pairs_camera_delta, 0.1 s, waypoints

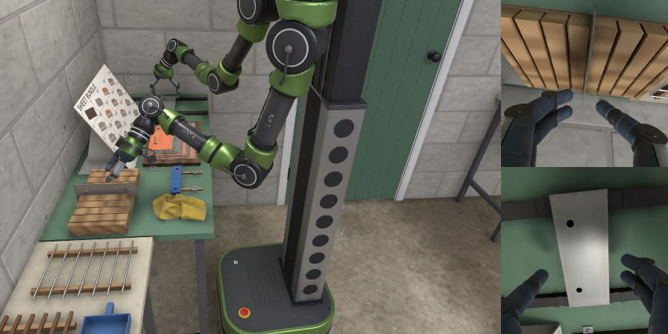R -411 -350 1781, -4 83 55, 99 -3 12, 91, tips 0 -55 145, 12 53 147, -12 53 147. L -429 20 1127, -65 66 39, 11 58 -81, 28, tips 0 23 146, 12 -22 147, -12 -22 147. Base. Camera 1583, 5 -83 -56

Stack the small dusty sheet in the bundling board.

R: position x=+0 y=+1 z=+1 rotation rx=+0.1 ry=+0.1 rz=+0.2 grip=+1 thumb thumb_x=+0 thumb_y=+0 thumb_z=+0 index index_x=+0 index_y=+0 index_z=+0 middle middle_x=+0 middle_y=+0 middle_z=+0 | L: position x=+0 y=+2 z=+1 rotation rx=+0.0 ry=+0.1 rz=+0.0 grip=+1 thumb thumb_x=+0 thumb_y=+1 thumb_z=+0 index index_x=+0 index_y=+0 index_z=+0 middle middle_x=+0 middle_y=+0 middle_z=+0 | base forward=+0 left=+0 turn_left=+0.0
